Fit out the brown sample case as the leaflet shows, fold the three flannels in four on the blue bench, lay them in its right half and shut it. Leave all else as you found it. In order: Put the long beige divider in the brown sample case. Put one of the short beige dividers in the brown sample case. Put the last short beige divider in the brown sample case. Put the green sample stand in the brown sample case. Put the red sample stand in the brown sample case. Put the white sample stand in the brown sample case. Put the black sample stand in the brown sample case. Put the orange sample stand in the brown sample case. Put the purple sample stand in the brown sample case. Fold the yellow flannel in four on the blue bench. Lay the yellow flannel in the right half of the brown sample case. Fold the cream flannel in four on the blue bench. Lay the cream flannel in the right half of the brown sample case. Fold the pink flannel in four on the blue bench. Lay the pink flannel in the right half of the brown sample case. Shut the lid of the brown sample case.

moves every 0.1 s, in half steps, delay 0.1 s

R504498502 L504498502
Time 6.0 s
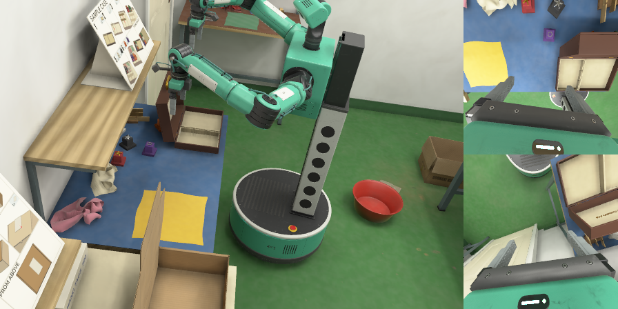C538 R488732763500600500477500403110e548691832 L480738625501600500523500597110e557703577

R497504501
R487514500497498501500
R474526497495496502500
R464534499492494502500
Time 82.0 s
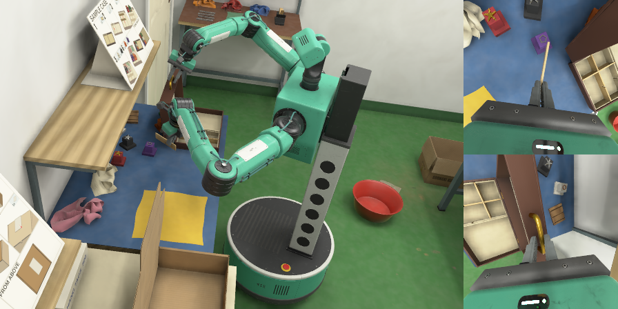C538 R467747692464593503407464505015e549699759 L476780619481596521568498573003e525736524

R492502502 L540498506496522500500
R499500502 L539498507497524501500
L537500511499524502500
L537502515502524501500
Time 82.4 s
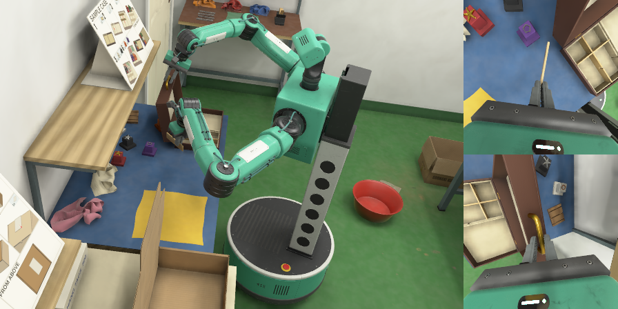C538 R463748692465594502406465505015e548700757 L485780621485596522581500558003e527737523

L538504523502524501500
L540506526502524501500
L538508530500524500500
L539508532503524499500e485490515
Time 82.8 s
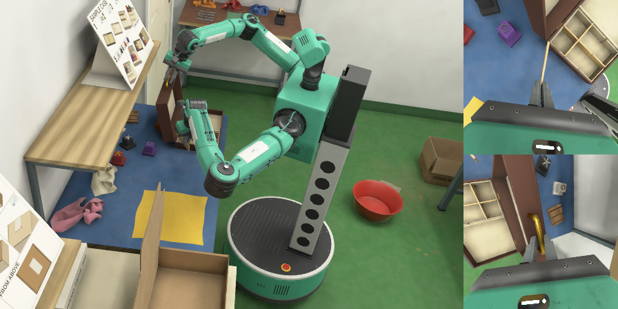C538 R463748692465594502406465505015e548700757 L491781625487596525589500545003e526737523

L536510535503524499500e483490516
Re498498495 L535510537502524501500e476496519
L533510540502524501500
L532510542504524502500
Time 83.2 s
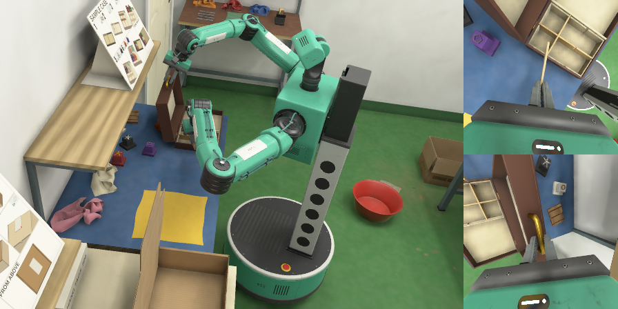C538 R463748692465594502406465505015e548700757 L499784632492596528596499528003e522736526

L531512548504524502500
L531512553504524500500
L530514557504524500500
L530518559504522500500
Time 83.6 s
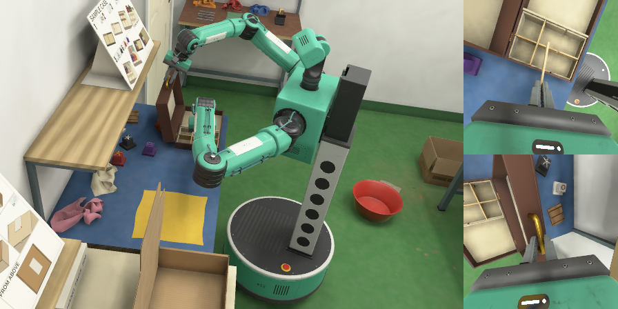C538 R463748692465594502406465505015e548700757 L506787644498595531600500508003e513736535

L524520556504520500500
L517520548504514500500e466500546
L510520537502508501500
L506516526
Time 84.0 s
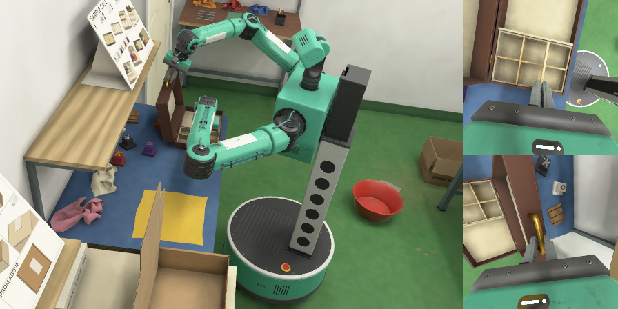C538 R463748692465594502407465505015e548699757 L510792655502594534600500495003e505736545

L504510514
hold
hold
hold
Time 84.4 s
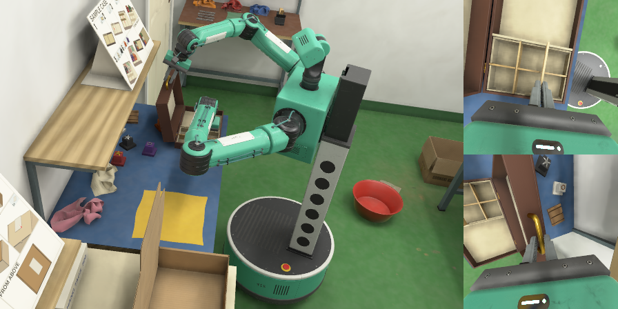C538 R463748692465594502407465505015e548699757 L510794657502594534600500495003e504736546

hold
hold
R504496502 L504498502
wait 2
R503498504
hold
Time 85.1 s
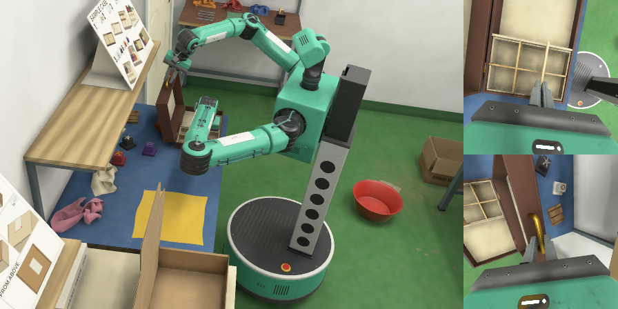C538 R463748692465594502407465505015e548699757 L510794657502594534600500495003e503736547

hold
L503498504
L503500504
L501504503
L502506501
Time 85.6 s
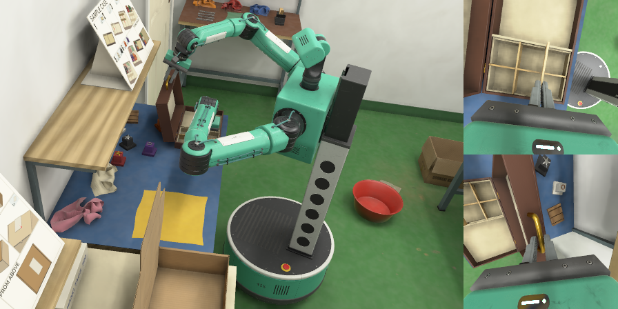C538 R463748692465594502407465505015e548699757 L510794658502594534600500495003e503737547

L502506501
L504506502
L504506502
L502506501
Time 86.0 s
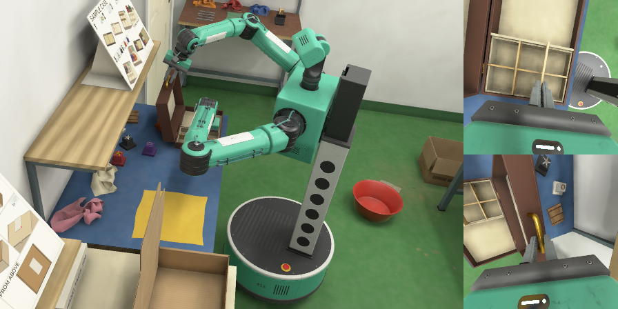C538 R463748692465594502407465505015e548699757 L510796658502594534600500495003e503737547

L502508501
L502508501
L502506501
L502506501
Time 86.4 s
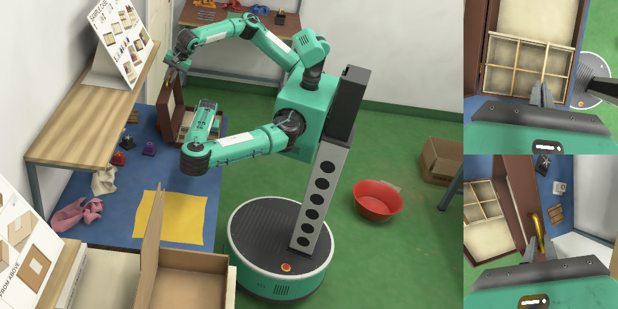C538 R463748692465594502407465505015e548699757 L510798658502594534600500495003e503738547

L504506502
L504506502
L502506501
L502508501
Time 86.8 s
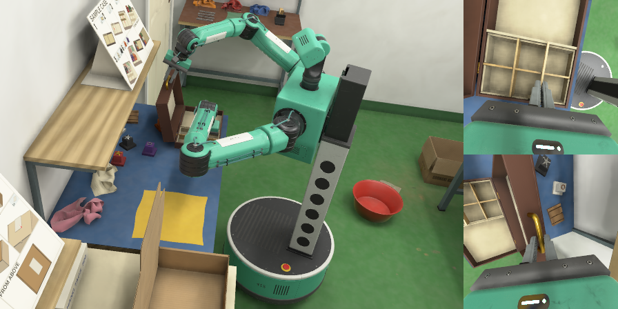C538 R463748692465594502407465505015e548699757 L510799658502594534600500495003e503739547

L504498502
hold
L502492501
hold
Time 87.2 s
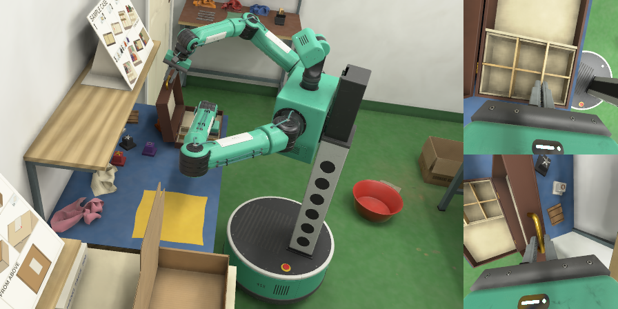C538 R463748692465594502406465505015e548699757 L510800658502594534600500495003e503739547

hold
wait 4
L503500499
L503502499
L502504501
